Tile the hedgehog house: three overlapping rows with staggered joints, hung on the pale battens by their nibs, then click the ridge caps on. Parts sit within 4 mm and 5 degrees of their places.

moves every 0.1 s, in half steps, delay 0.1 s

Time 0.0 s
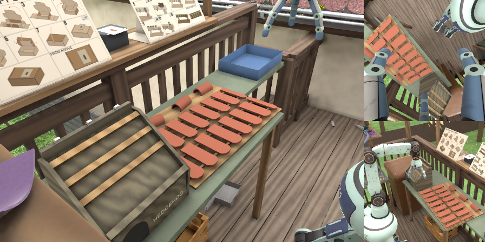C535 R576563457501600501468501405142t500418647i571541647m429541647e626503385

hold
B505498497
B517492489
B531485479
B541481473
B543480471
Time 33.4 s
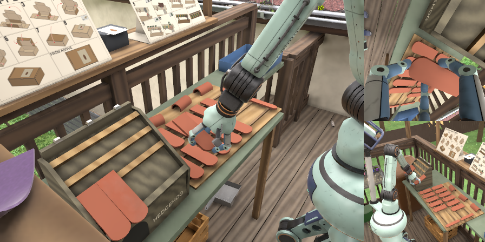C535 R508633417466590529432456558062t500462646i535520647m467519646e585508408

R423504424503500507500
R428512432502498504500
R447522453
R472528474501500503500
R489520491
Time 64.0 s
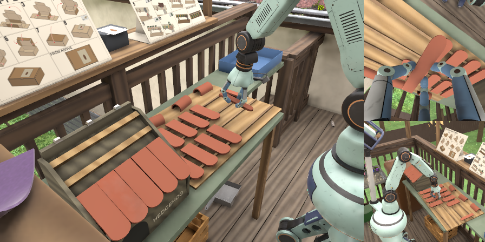C535 R542640486487598512435501424033t500472647i519511646m480511645e585512430

R432464423506498506500
R433462421504498508500
R433462421503498507500
R431462420503498507500
R430464422504498505500
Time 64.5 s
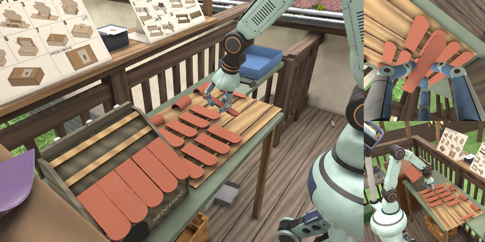C535 R525630466482597516435501424033t500472647i519511646m480511645e587509420

R433464421504498505500
R431464420503498507500
R433468421503498507500
R432470423503500507500
R428474420504500505500
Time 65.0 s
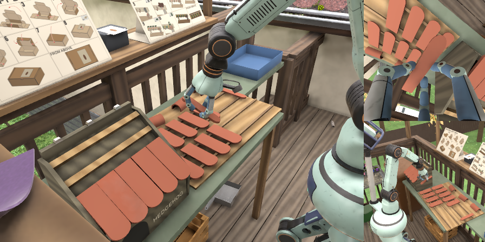C535 R506621445477595520437501423033t500472647i519511646m480511645e587508413

R429482419502498504500
R426488417
R428492418501498503500
R426496417
R425500418501500503500
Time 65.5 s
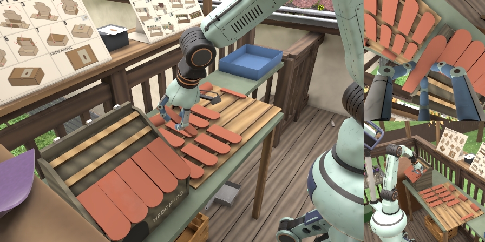C535 R486616423474594523437501422033t500472647i519511646m480511645e577512408

R425502418501500503500
R427502419
R428502418501498503500
R426502417
R426502417
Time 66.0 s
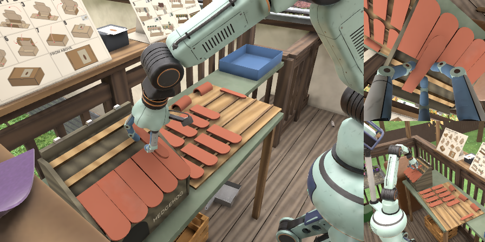C535 R466616400473593524437501422033t500472647i519511646m480511645e561521400

R425502418501500503500
R425502418
R427502419
R427504419501498503500
R430510424
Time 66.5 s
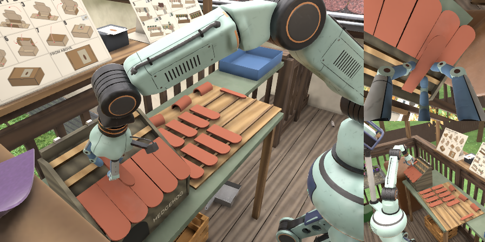C535 R445617378472593524437502422033t500472647i519511646m480511645e544539387

R450520445
R472528469
R488518489501500503500
hold
hold
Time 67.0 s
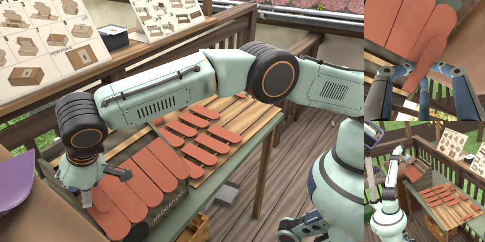C535 R434622365471592525437502422033t500472647i519511646m480511645e534559378

hold
hold
hold
hold
R495508504
R488518507499500502500
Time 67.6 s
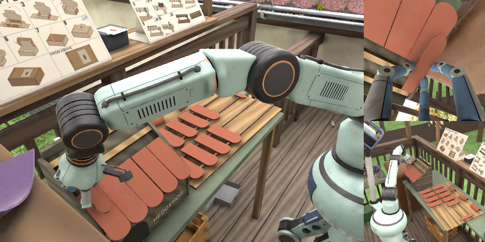C535 R434622365471592525438501422033t500472647i519511646m480511645e534558378

R486522507
R488520504499500502500
R491514499
R496508492t500511496i496494498m502495499
Rt500504499i499497500m501498500
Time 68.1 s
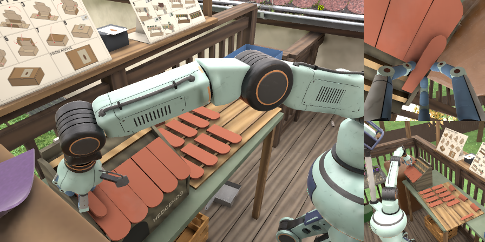C535 R431627366470592524437500422033t500472647i519511646m480511645e532563378

Rt500499500i501500500m499501500
Rt500497500i504501500m498502500
Rt500495500i505502500m496503500
Rt500494499i510505500m493504500
Rt500497499i508504500m493504500
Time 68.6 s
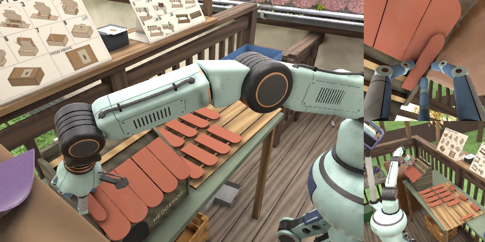C535 R431627366470592524437500422041t500467647i523514646m477513646e532564378

Rt500500499m495503501
Rt500502500
hold
Rm498502501
Rm497502501
hold
R500498500
R508482496m496502501
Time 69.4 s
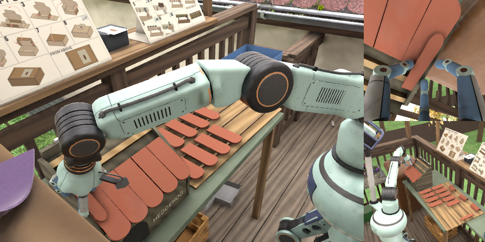C535 R431627366470592524438500422051t500466646i529517646m471517646e532563378

R519468493498500499500t500494500i505503500m491505501
R539462514497508501500t500487500i511506500m489506500
R557468541496516499500
R569478566494520498500m495503499
R571490577494522498500
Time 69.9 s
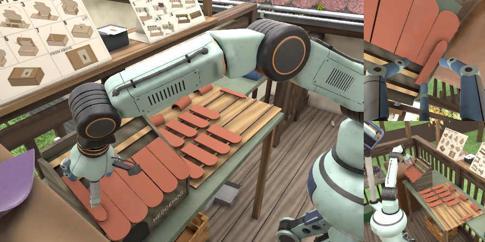C535 R441619371471593524432498427074t500455646i539522646m460523647e539549381

R573496581494524498500
R572498582494524498500
R572496582492524497500
R572496582493524496500
R573496581495524497500
